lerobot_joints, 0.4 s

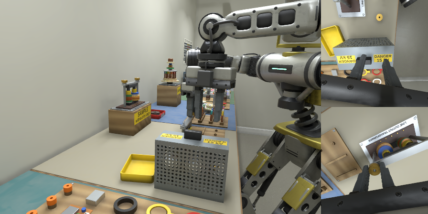R joints 98 24 -94 96 -83 89 -66, 438 -60 132, 0 0 -100, 68 73 0, 24. L joints 120 38 -117 83 114 -85 83, 505 223 199, 0 0 -100, -69 72 0, 38. Torso joints 315. Base. Camera 739 704 335, -22 -95 -22, -98 22 2
{"right_j1.pos": 97.9, "right_j2.pos": 24.4, "right_j3.pos": -94.0, "right_j4.pos": 96.2, "right_j5.pos": -83.1, "right_j6.pos": 88.5, "right_j7.pos": -65.5, "right_grip.pos": 22, "left_j1.pos": 119.5, "left_j2.pos": 37.6, "left_j3.pos": -117.1, "left_j4.pos": 83.1, "left_j5.pos": 113.8, "left_j6.pos": -85.3, "left_j7.pos": 82.8, "left_grip.pos": 35, "t1.pos": 315.4, "forward.pos": 0.0, "left.pos": 0.0, "turn_left.pos": 0.0}

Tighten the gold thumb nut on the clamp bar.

{"right_j1.pos": 98.9, "right_j2.pos": 24.4, "right_j3.pos": -95.2, "right_j4.pos": 96.0, "right_j5.pos": -82.2, "right_j6.pos": 87.8, "right_j7.pos": -10.5, "right_grip.pos": 0, "left_j1.pos": 119.5, "left_j2.pos": 37.6, "left_j3.pos": -117.1, "left_j4.pos": 83.1, "left_j5.pos": 113.8, "left_j6.pos": -85.3, "left_j7.pos": 82.8, "left_grip.pos": 35, "t1.pos": 315.3, "forward.pos": 0.0, "left.pos": 0.0, "turn_left.pos": 0.0}
